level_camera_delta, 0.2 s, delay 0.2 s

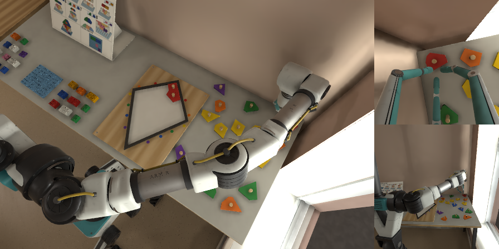R 399 875 411, 30 96 -2, -92 28 -27, 21, tips 0 -17 200, 15 9 200, -15 8 199. Base. Camera 941, -1 92 40, 100 1 0

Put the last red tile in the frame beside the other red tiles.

R531518491502506496501t500500500i500499500m500499500
